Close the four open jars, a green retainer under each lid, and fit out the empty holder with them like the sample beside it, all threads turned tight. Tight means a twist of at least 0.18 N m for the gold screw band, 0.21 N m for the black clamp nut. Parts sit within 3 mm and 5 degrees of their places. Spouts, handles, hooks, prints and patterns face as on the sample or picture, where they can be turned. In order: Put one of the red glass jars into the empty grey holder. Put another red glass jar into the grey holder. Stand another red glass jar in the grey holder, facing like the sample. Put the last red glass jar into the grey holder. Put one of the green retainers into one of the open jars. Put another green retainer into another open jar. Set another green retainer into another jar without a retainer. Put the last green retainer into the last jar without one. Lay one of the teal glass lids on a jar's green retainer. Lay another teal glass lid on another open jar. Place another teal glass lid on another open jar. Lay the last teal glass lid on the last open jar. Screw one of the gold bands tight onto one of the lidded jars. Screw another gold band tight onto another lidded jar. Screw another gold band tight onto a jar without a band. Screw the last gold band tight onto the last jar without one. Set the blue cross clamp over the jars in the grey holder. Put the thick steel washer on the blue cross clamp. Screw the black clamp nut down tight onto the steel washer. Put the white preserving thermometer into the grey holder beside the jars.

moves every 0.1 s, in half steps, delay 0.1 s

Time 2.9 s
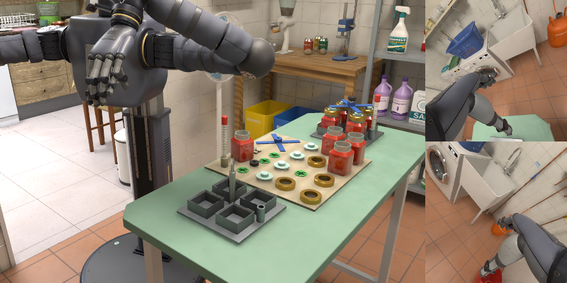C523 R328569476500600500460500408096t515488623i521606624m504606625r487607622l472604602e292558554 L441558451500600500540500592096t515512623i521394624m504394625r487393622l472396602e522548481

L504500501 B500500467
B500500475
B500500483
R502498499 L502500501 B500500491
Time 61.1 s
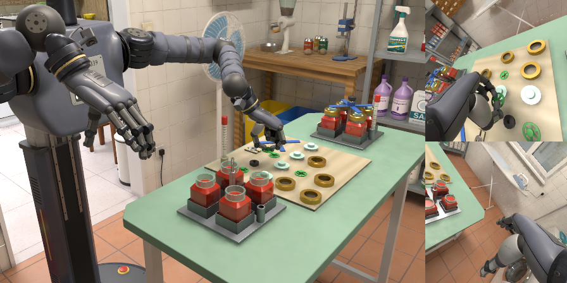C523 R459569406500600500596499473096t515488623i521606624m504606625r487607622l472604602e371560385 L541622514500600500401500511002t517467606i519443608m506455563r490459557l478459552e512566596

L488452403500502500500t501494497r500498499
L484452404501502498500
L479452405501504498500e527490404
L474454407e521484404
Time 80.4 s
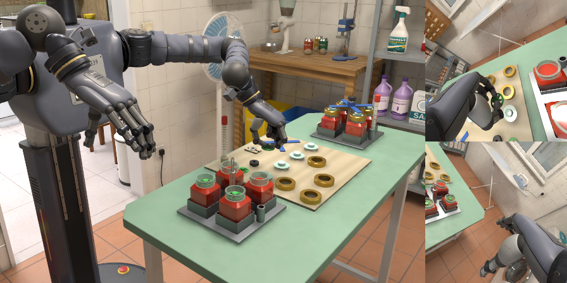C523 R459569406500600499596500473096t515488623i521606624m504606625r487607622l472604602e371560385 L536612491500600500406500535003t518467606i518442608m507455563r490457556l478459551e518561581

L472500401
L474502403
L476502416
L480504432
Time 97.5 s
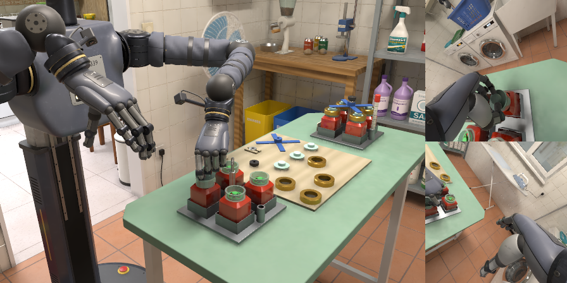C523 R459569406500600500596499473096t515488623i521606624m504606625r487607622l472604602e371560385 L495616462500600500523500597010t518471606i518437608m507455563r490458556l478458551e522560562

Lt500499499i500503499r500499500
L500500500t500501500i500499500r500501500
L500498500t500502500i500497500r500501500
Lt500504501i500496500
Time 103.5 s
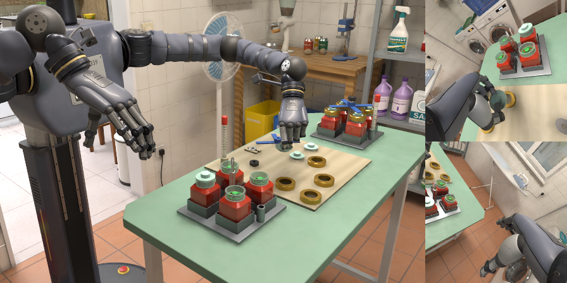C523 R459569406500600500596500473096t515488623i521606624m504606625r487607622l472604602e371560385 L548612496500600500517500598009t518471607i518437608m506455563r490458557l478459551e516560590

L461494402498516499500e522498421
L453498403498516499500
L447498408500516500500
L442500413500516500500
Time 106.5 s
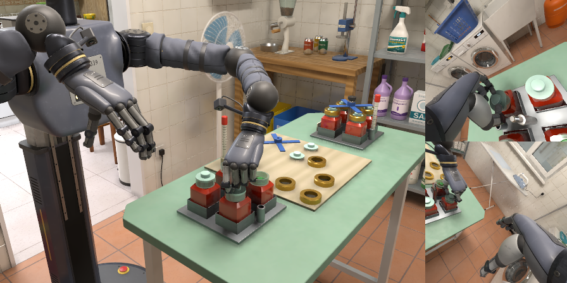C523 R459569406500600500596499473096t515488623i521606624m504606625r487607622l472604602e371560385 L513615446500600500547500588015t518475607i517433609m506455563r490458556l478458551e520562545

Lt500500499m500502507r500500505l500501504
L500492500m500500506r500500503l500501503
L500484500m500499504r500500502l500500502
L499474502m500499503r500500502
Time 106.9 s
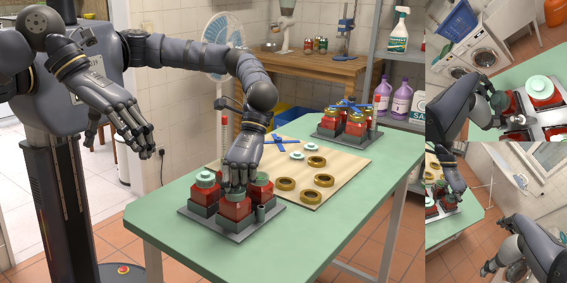C523 R459569406500600500596499473096t515488623i521606624m504606625r487607622l472604602e371560385 L513615446500600500547500588018t517477606i517430608m506458571r490459562l478460556e520562545

L501470504t500501500i500499500r500500502l501500502
L507480512500496500500r500500502
L517492528499492502500r500500502l500500502
L533498553499488502500e507490556
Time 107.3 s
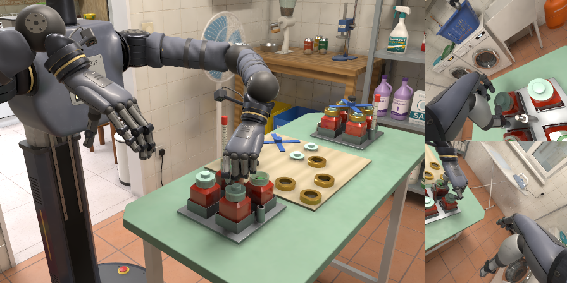C523 R459569406500600500596499473096t515488623i521606624m504606625r487607622l472604602e371560385 L513610447500600500546500589019t517477606i517429608m506457574r490459564l479460558e521560546

L545500575500484500500r500501501
L552500588500480500500r500501501l501501501
L555502593500478500500
L557504593500478500500
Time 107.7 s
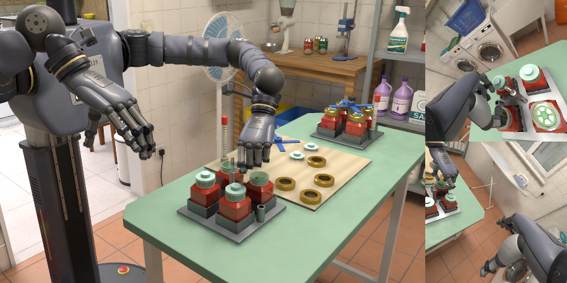C523 R459569406500600500596499473096t515488623i521606624m504606625r487607622l472604602e371560385 L522610462500600500536500593020t517477606i517429608m506457574r490460566l478461559e522559562

L557510593500478500500e486496587
L555518593500478500500e481498582
L555524591502478501500e480502571
L553530590502480501500e476502568
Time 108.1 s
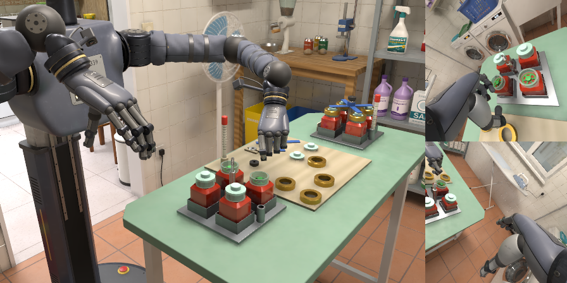C523 R459569406500600500596500473096t515488623i521606624m504606625r487607622l472604602e370560385 L535612482500600499519501598020t517477606i517429608m506457574r490460566l479461560e519559581

L554532588500480500500
L554532588500480500500
L554532588500480500500
L553534590500478500500
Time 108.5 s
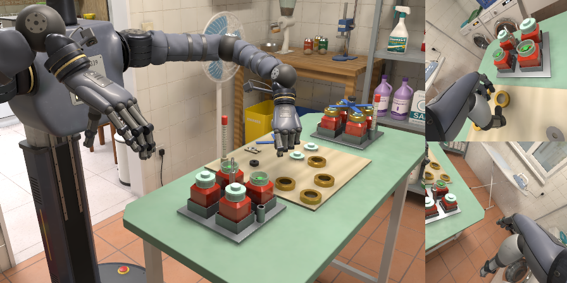C523 R459569406500600500596499473096t515488623i521606624m504606625r487607622l472604602e371560385 L547619502500600499504501600020t517477606i517429608m506457574r490460566l479461560e513560595

L553534590500478500500
L554532588502480501500
L554532586502480499500
L548530578501482498500e486498521
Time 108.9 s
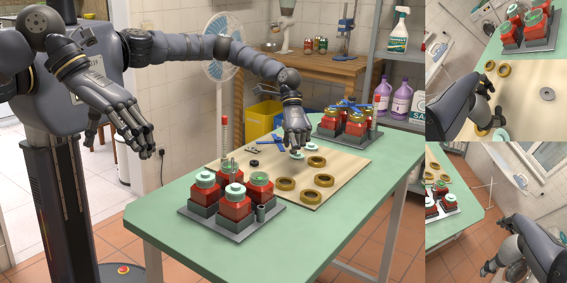C523 R459569406500600500596499473096t515488623i521606624m504606625r487607622l472604602e371560385 L558626522499600500488500599020t517477606i517429608m506457574r490460566l479461560e508561604

L541524568500484500500e489494516
L527516545500488500500
L512508522
L504502507
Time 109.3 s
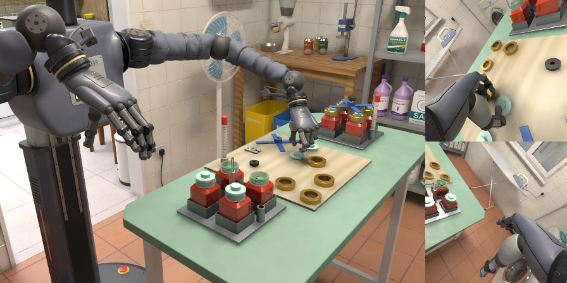C523 R459569406500600500596500473096t515488623i521606624m504606625r487607622l472604602e371560385 L567631536500600499476500597020t517477606i517429608m506457574r490460566l479461560e505561608

hold
hold
hold
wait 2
L498500499
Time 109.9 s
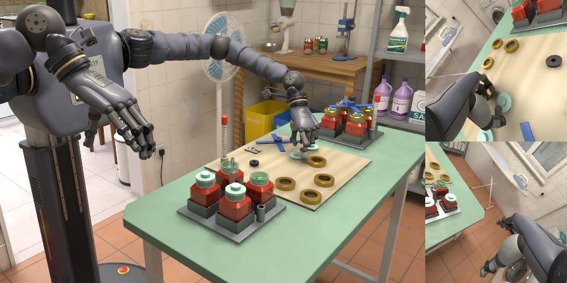C523 R459569406500600500596499473096t515488623i521606624m504606625r487607622l472604602e371560385 L568631537500600500476500597020t517477606i517429608m506457574r490460566l479461560e505561608

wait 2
L500500500
hold
L500504500
L498510501
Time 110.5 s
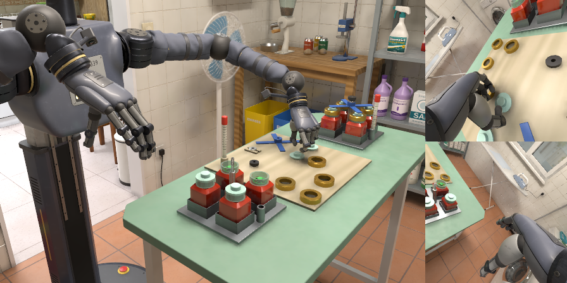C523 R459569406500600500596499473096t515488623i521606624m504606625r487607622l472604602e371560385 L568632537500600500476500597020t517477606i517429608m506457574r490460566l479461560e505561608

L498516501
L498520501
L500520500
L500516500
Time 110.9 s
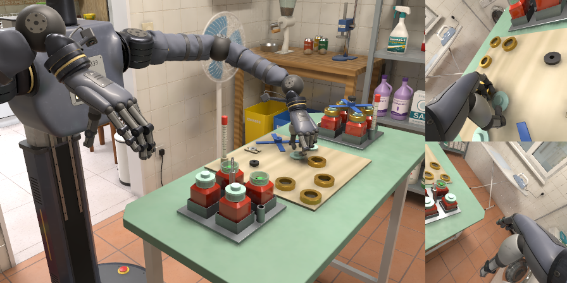C523 R459569406500600500596499473096t515488623i521606624m504606625r487607622l472604602e371560385 L567635537500600500476500597020t517477606i517429608m506457574r490460566l479461560e505562608

L500510500t500495500i500505500
L500506500
L500504500i501505500
Li501505500
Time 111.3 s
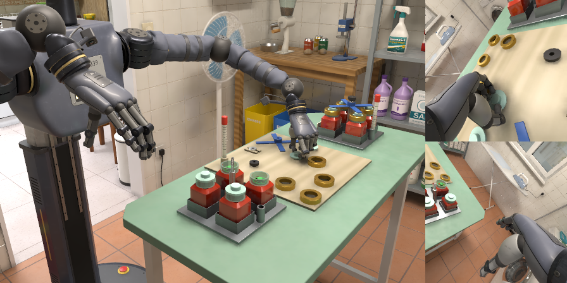C523 R459569406500600500596499473096t515488623i521606624m504606625r487607622l472604602e371560385 L567637537500600500476500597014t517473606i517433608m506457574r490460566l479461560e506563607

Lt500499500i500505500
Lt500503500i501505500
Lt500501500i500501500
Lt500497499i500503499m500500499r500500498l500499498
Lt501493498i501505497m500500497r500500497l501500497
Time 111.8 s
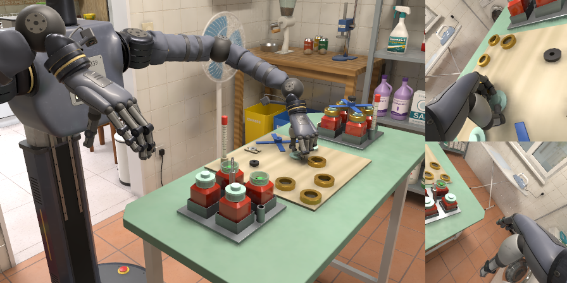C523 R459569406500600500596499473096t515488623i521606624m504606625r487607622l472604602e371560385 L567637537500600500476500597012t517475606i518438608m506457574r490460566l479461560e506563607

Lt501493498i501506497l501500497
Lt501493498i502508497m500500497r500500497l501500497
L500496500m500500497r500500497
L500486500t500493497i501509496m500500497l500500498
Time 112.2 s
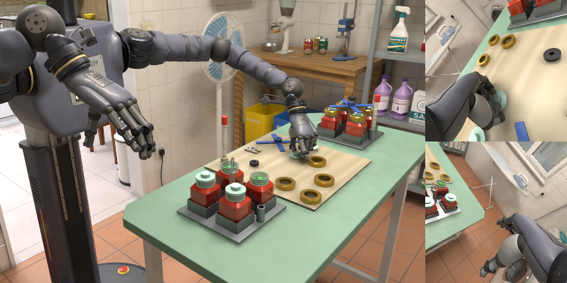C523 R459569406500600500596499473096t515488623i521606624m504606625r487607622l472604602e371560385 L567637537500600500476500597009t518471606i518437608m506456570r490460562l479461556e506563607

L499466498m500500497r500500497l500500498
L496446493
L488430476t499494497m500500497r500499497l500499498
L479422459
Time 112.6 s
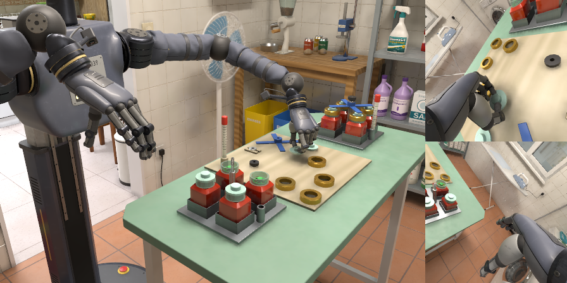C523 R459569406500600500596500473096t515488623i521606624m504606625r487607622l472604602e371560385 L567629536500600500475500597009t518471606i518437608m506456567r490460559l479461554e505560609

L469426441m500500497r500499498l500499498
L462434429
L457452419
L454466412m500499499r500499499l500499499e524490467
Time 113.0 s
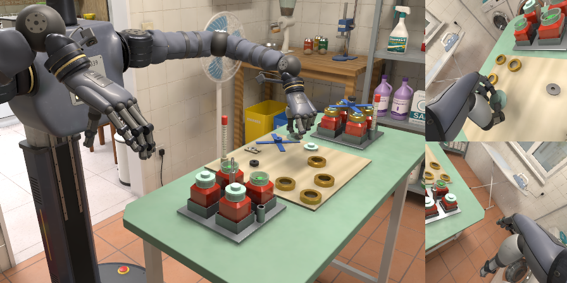C523 R459569406500600500596500473096t515488623i521606624m504606625r487607622l472604602e371560385 L561615525500600500476500597009t518471607i518437608m506456564r490459557l478460552e506558608

L452482407e526492462
L450494407e527498456
L450500407r499498499e530500446
L452500407
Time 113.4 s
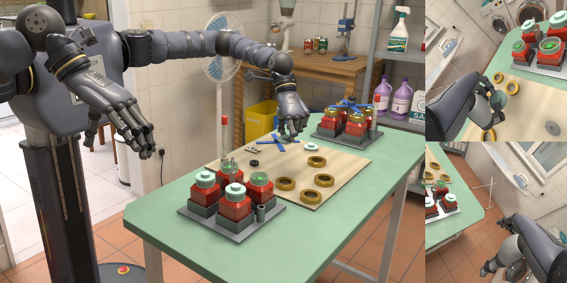C523 R459569406500600500596499473096t515488623i521606624m504606625r487607622l472604602e371560385 L550611505500600500476500597009t518471607i518437608m506455563r490458556l478459551e511557599

L450500407
L450500407
L450500407
L451500409e521496425
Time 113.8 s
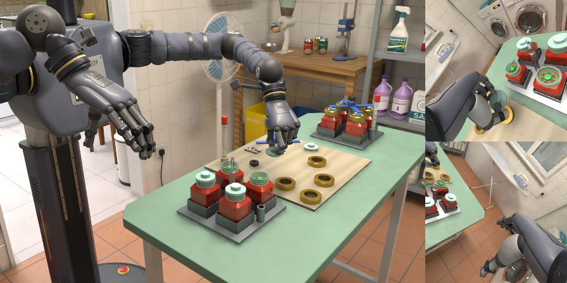C523 R459569406500600500596500473096t515488623i521606624m504606625r487607622l472604602e371560385 L540611484500600500476500597009t518471607i518437608m506455563r490457556l478458551e517557586

L458500420
L467502434
L477510458
L489514480
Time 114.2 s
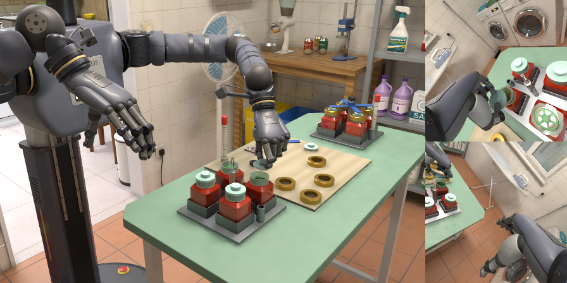C523 R459569406500600500596499473096t515488623i521606624m504606625r487607622l472604602e371560385 L530611467500600500476500597009t518471607i518437608m506455563r490457556l478458551e521557570

L497510495
L498502499
hold
hold
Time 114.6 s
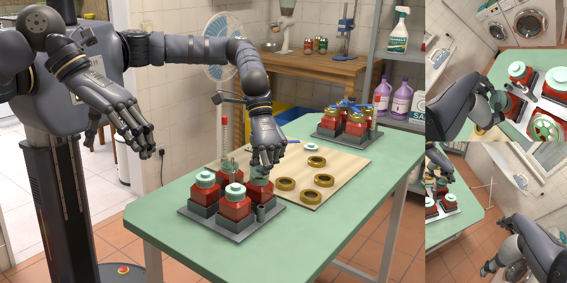C523 R459569406500600500596499473096t515488623i521606624m504606625r487607622l472604602e371560385 L529613464500600500475500597009t518471607i518437608m506455563r489457556l478458551e521559568

L499502502
L499506502
L499508502
L499510502
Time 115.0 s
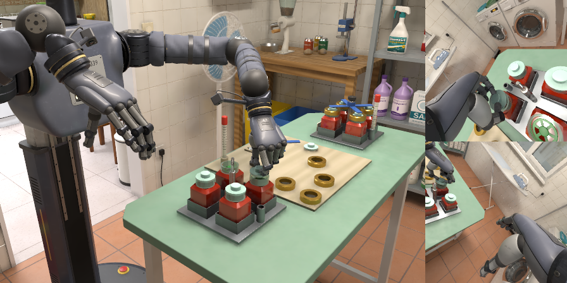C523 R459569406500600500596499473096t515488623i521606624m504606625r487607622l472604602e371560385 L529614464500600500476500597009t518471607i518437608m506455563r490457556l478458551e521559568

L500510500
L500508500t498494497
hold
Lt499496498i502507497
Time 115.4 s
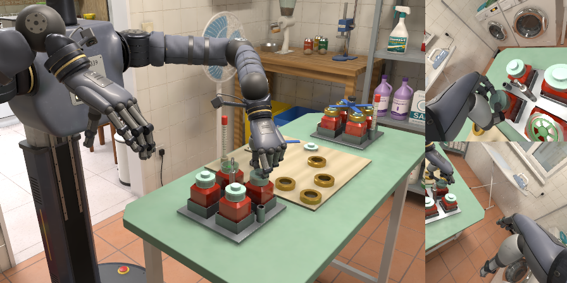C523 R459569406500600500596500473096t515488623i521606624m504606625r487607622l472604602e371560385 L529616464500600500476500597009t518471607i518437608m506455563r490457556l478458551e521560568

Lt500499499i500503499
Lt501501500i500499500
Lt500503501i499498500
L500498500t500504500i500497500
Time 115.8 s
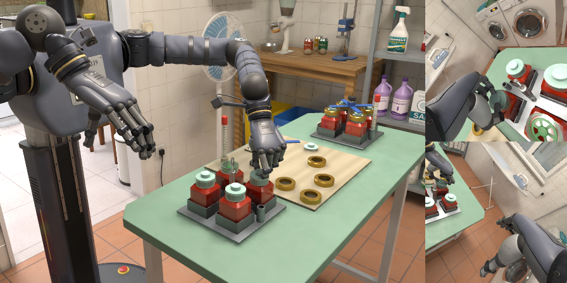C523 R459569406500600500596499473096t515488623i521606624m504606625r487607622l472604602e371560385 L529616464500600500476500597010t517471607i518436608m506455563r489457556l478458551e521560568

Lt500505501i500496500
Lt500503499i500495499m500501505r500502504l500501504
Lm500500506r500501504l500501503
Lm500500506r500502507l501502506
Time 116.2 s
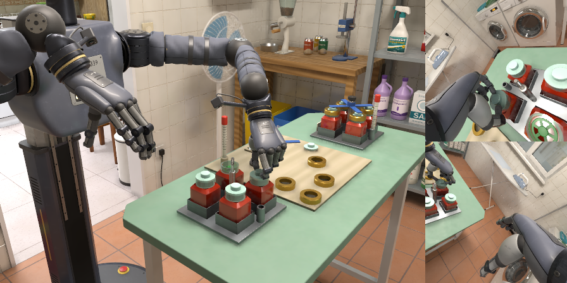C523 R459569406500600500596499473096t515488623i521606624m504606625r487607622l472604602e371560385 L529616464500600500476500597017t517476607i517432608m506456564r490458556l478459551e521560568

L500492500m500500506r500500504l501500503
L500484500m500501505r500500504l500499503
L499474502r500500502l500500502
L501470504500498500500t499501500i499499500m500500502r500500502
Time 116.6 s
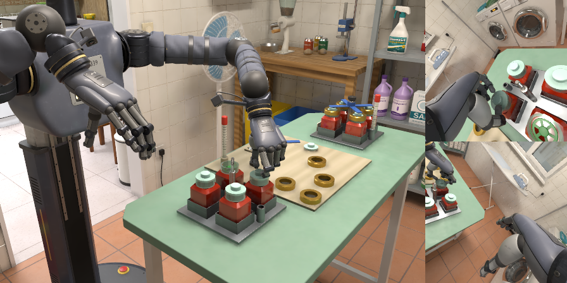C523 R459569406500600500596500473096t515488623i521606624m504606625r487607622l472604602e371560385 L529614464500600500476500597018t517476606i517430608m506456572r490459563l478460557e521559568

L509478513500494500500
L517492528500488500500r500500501l501500501
L531500552500480500500r500501501l501500501e493490548
L544502573500472500500
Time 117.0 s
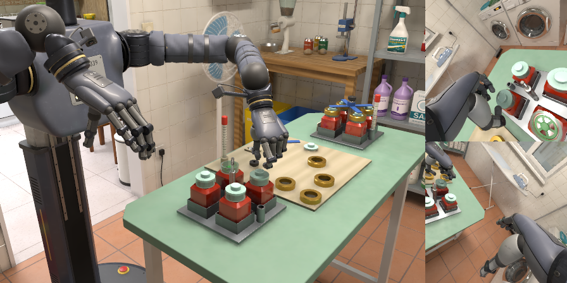C523 R459569406500600500596499473096t515488623i521606624m504606625r487607622l472604602e371560385 L530610467500600500471500596019t517477606i517429608m506457574r490459565l478460558e521557571

L550504587500466500500r500501501l500501501
L553510592500464500500
L555516593500462500500
L555522591500462500500
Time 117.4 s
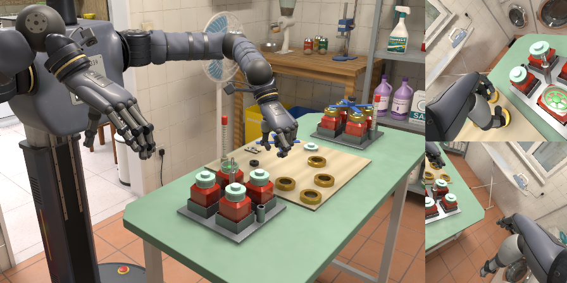C523 R459569406500600500596499473096t515488623i521606624m504606625r487607622l472604602e371560385 L542611487500600499446501584020t517477606i517429608m506456574r490460566l478461560e516557590

L553526590500464500500
L553528590502464501500e476498549
L553528590502464501500e475498545
L554528588500464500500e476500541
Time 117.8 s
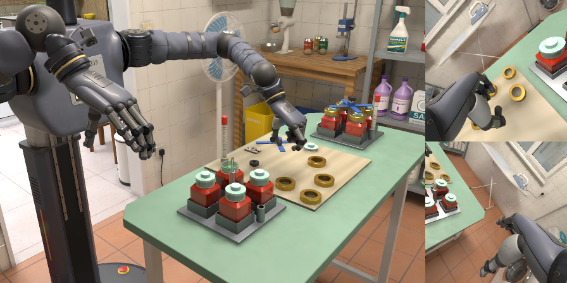C523 R459569406500600500596499473096t515488623i521606624m504606625r487607622l472604602e371560385 L553616505500600500427500568020t517477606i517429608m506456574r490460566l478461560e512558599

L553528590500464500500
L553526590500464500500
L553526590502464499500
L553528590502464499500
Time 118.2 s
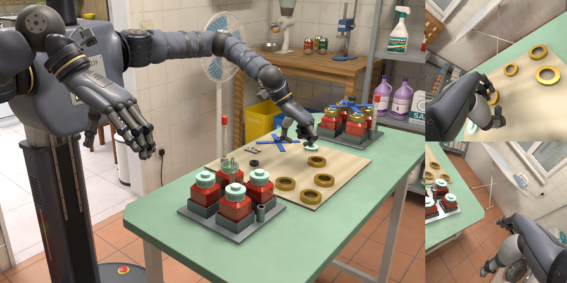C523 R459569406500600500596499473096t515488623i521606624m504606625r487607622l472604602e371560385 L565622524500600499411500546020t517477606i517429608m506456574r490460566l478461560e507558607

L553528590500464500500
L552528588500464500500
L548524580500468500500
L540520565500474500500
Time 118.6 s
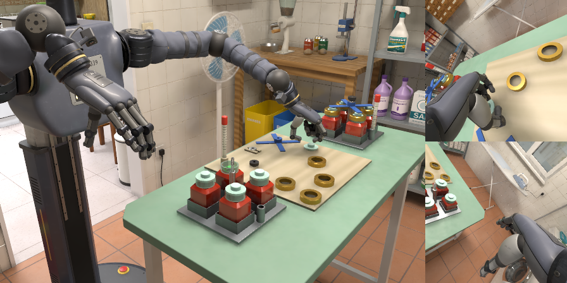C523 R459569406500600500596499473096t515488623i521606624m504606625r487607622l472604602e371560385 L576628544500600500402500520020t517477606i517429608m506456574r490460566l478461560e504559611

L525512543501482498500
L512506522501490498500
hold
hold
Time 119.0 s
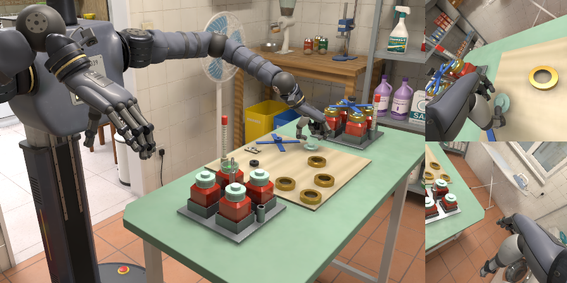C523 R459569406500600500596499473096t515488623i521606624m504606625r487607622l472604602e371560385 L583632554500600499400500506020t517477606i517429608m506456574r490460566l478461560e503560611

L500500500
hold
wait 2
L498506499
L496514501
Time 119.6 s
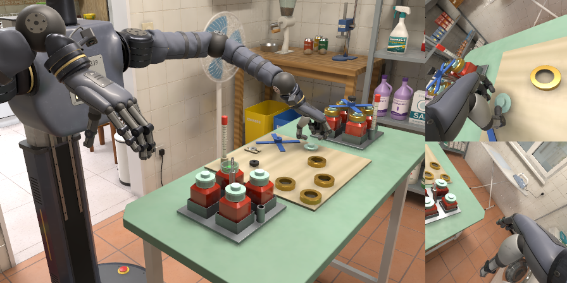C523 R459569406500600500596499473096t515488623i521606624m504606625r487607622l472604602e371560385 L583632555500600500400500506020t517477606i517429608m506456574r490460566l478461560e503560611

L498520501
L500522500
L500518500e506498493
L500512500t501496500i501504500
